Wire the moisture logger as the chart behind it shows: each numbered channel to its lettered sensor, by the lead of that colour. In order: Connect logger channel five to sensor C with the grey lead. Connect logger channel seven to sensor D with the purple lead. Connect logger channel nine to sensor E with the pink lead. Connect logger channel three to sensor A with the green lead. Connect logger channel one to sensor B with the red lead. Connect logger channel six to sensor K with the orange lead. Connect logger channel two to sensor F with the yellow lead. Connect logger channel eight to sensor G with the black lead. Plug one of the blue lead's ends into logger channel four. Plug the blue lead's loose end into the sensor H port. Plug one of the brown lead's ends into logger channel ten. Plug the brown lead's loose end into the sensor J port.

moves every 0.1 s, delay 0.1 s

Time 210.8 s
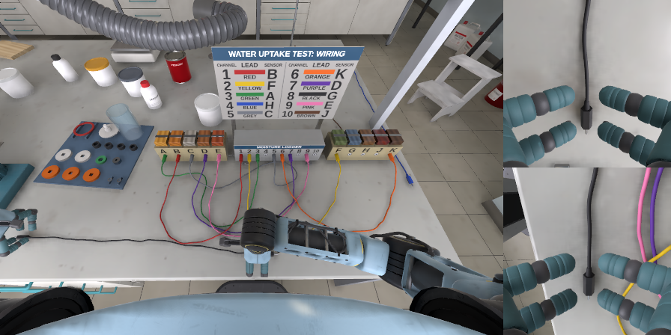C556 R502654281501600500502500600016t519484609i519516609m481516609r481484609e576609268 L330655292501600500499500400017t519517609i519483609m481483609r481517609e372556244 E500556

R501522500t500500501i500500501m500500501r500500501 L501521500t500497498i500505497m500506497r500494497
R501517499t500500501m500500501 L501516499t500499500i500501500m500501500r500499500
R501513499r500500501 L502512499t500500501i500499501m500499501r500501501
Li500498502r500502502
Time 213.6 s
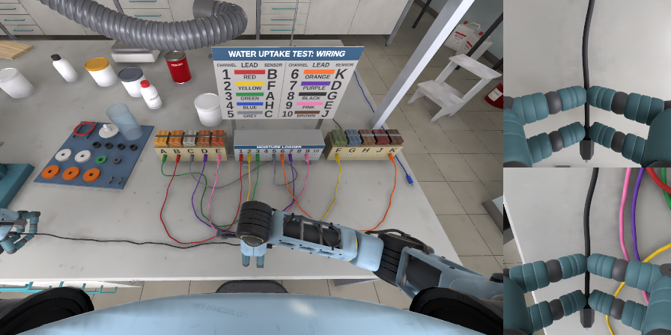C556 R499652286500600500503500600000t519494608i519507608m481508608r481491607e574609269 L332652292499600500499500400000t519506609i519492609m481491608r481509608e371553244 E500556

Lt500497498i500505497m500504498r500496498
Lt500498499i500504498m500502499r500498499
R501499499 L502498498
hold
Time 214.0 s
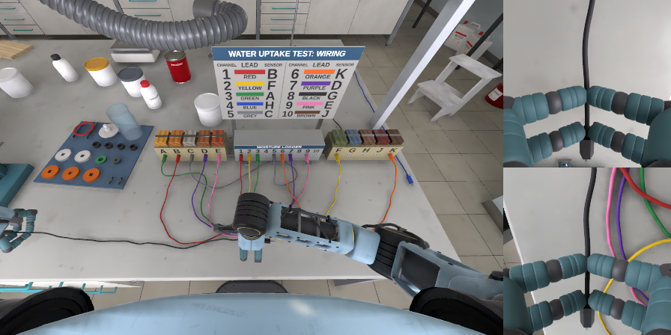C556 R498649287500600500503500600000t519494608i519507608m481508608r481491607e572608272 L333649292500600500499500400000t519506609i519493609m481491608r481509608e371548244 E500556

hold
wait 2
Le499505496
hold
hold
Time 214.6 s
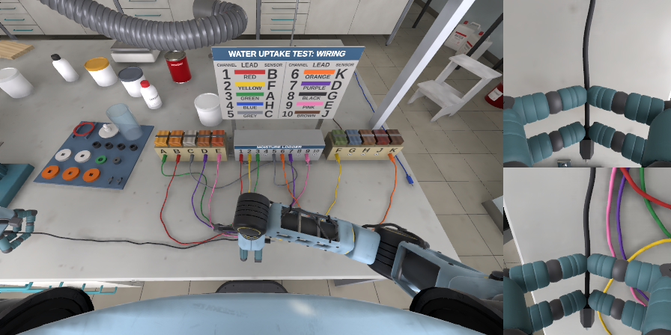C556 R498649287500600500503500600000t519494608i519507608m481508608r481491607e572608272 L333649292500600500499500400000t519506609i519493609m481491608r481509608e371548243 E500556

Re499500501 Le500507496
hold
hold
hold
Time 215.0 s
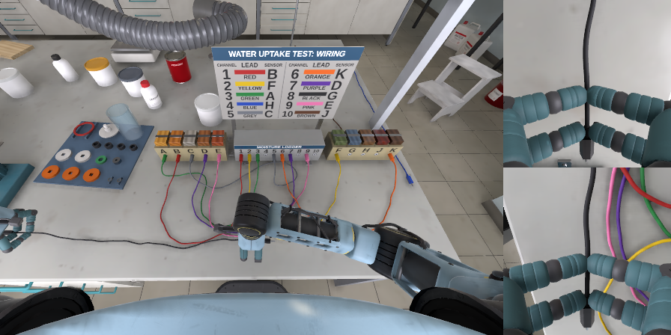C556 R498649287500600500503500600000t519494608i519507608m481508608r481491607e572608272 L333649292500600500499500400000t519506609i519493609m481491608r481509608e371549242 E500556

Re500500500 L509492501500502501500e500500491
L518484502500504501500
L529474505500507502500
L539467506500510501500
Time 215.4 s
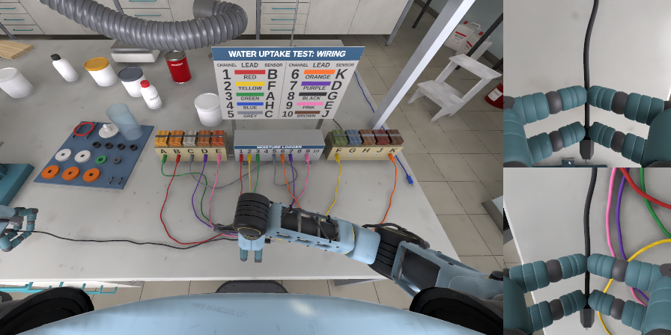C556 R498649287500600500503500600000t519494608i519507608m481508608r481491607e572608272 L336647293499600500496500400000t519506609i519493609m481491608r481509608e371549240 E500556

L545464509500512502500t500497498i500505497m500503498r500497498
R501499499 L549465511500514501500t500496497m500504497r500496497
L551470515500516501500i500506496m500505497r500495497
R501499500 L553476517500517501500i500507495m500505496
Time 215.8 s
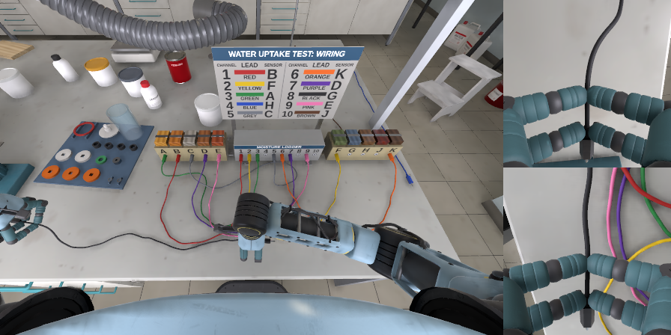C556 R498649288500600500503500600000t519494608i519507608m481508608r481491607e572608272 L350636296497600500483500401000t519506609i519493609m481491608r481509608e372543233 E500556

R504497502500497499500 L554483520500519501500t500495496i500508495m500506496r500494496
R507495505500493499500 L556490522501520501500i500508494
R512492509500488498500 L556495524501521501500t500495497i500507496r500495497
R516490513500484498500 L556497524501521501500t500497499i500504498m500502499r500498499
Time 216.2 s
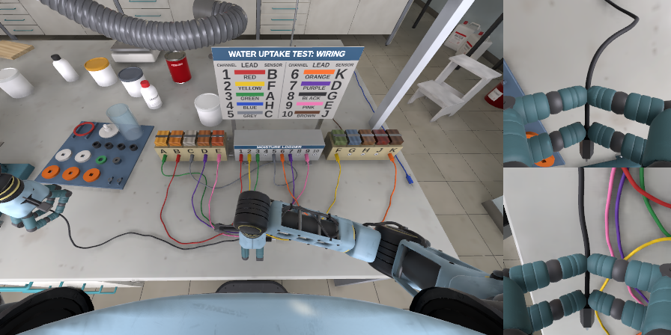C556 R499648289501600500499500600000t519494608i519507608m481508608r481491607e572608273 L366631303495600502463500407000t519506609i519493609m481491608r481508608e372542233 E500556

R518488515500481498500 L555499525501521501500
R520487517500480498500 L555499524501521501500t500497498
R520487517500479498500 L555499525501521501500
R520487517500479498500e517481517 L555499525502521501500
